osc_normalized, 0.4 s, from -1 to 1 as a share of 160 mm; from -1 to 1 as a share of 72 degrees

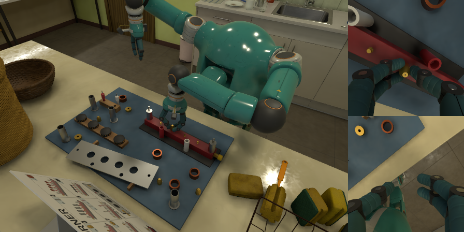R 323 -312 212, 0 0 -100, -32 -95 0, 34, tips 0 -27 146, 12 25 147, -12 25 147. L 419 36 67, 6 -5 -100, 66 -74 8, 6, tips 0 13 145, 12 -10 146, -12 -11 146. Base. Camera 833 493 683, -50 -54 -67, -75 66 2

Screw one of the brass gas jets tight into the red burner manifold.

[0.000, 0.000, 0.000, 0.000, 0.000, 0.000, 0.45, 0.000, 0.000, 0.000, 0.000, 0.000, 0.000, 0.000, 0.000, 0.000, -0.008, -0.002, -0.002, 0.044, -0.028, -0.651, 1.00, 0.000, 0.000, 0.000, 0.000, 0.000, 0.000, 0.000, 0.000, 0.000, 0.000, 0.000, 0.000]
